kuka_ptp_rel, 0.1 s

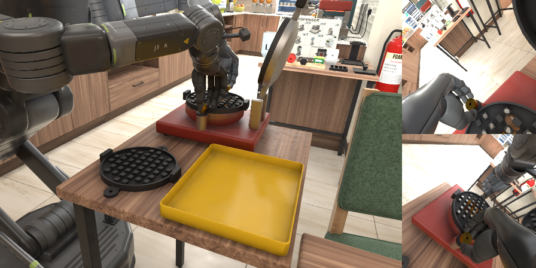R joints 94 14 -80 75 106 -67 -40, 519 72 867, -1 1 -100, -11 99 1, 20, tips 15 29 124, 22 65 126, 4 63 125, -12 58 122, -28 59 109. L joints 117 40 -113 102 76 -104 136, 520 280 866, 0 -1 -100, -20 -98 0, 20, tips 13 -30 124, 21 -65 125, 3 -64 124, -12 -60 122, -27 -61 109. Torso joints 184. Base. Camera 784 -611 1116, -33 85 -42, 92 38 5

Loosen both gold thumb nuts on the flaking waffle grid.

R: PTP_REL {A1 0.26, A2 1.33, A3 -0.75, A4 2.85, A5 -2.22, A6 2.73, A7 6.04}
R: GRIP(22.3)
R: SET_index({index_x 0.1, index_y 1.1, index_z 0.0})
R: SET_middle({middle_x -0.2, middle_y 0.9, middle_z 0.1})
R: SET_ring({ring_x 0.0, ring_y 1.1, ring_z 0.0})
R: SET_little({little_x 0.0, little_y 1.1, little_z 0.0})
L: PTP_REL {A1 0.38, A2 1.13, A3 -0.18, A4 1.94, A5 -2.06, A6 1.55, A7 -3.40}
L: GRIP(22.2)
L: SET_index({index_x 0.1, index_y -0.9, index_z 0.1})
L: SET_middle({middle_x -0.1, middle_y -1.0, middle_z 0.1})
L: SET_ring({ring_x 0.0, ring_y -1.1, ring_z 0.0})
L: SET_little({little_x 0.0, little_y -1.1, little_z 0.0})
